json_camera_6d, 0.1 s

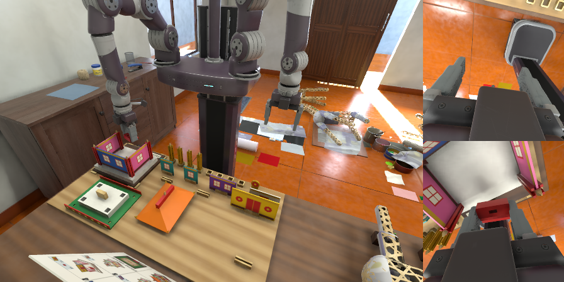R -357 -23 926, -1 82 58, -75 -38 53, 51. L 259 -65 790, -1 82 57, -91 -24 34, 94. Base. Camera 1384, 1 -82 -58
{"right": {"position": [-0.357, -0.023, 0.926], "rotation": [-0.658, 0.428, -0.619, -0.753, -0.385, 0.534], "gripper": 0.051}, "left": {"position": [0.259, -0.065, 0.790], "rotation": [-0.415, 0.516, -0.750, -0.910, -0.240, 0.338], "gripper": 0.094}, "base": [0.000, 0.000, 0.000]}

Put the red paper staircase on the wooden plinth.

{"right": {"position": [-0.338, -0.003, 0.965], "rotation": [-0.472, 0.503, -0.724, -0.882, -0.279, 0.381], "gripper": 0.048}, "left": {"position": [0.259, -0.065, 0.790], "rotation": [-0.415, 0.516, -0.749, -0.910, -0.240, 0.338], "gripper": 0.094}, "base": [0.000, 0.000, 0.000]}
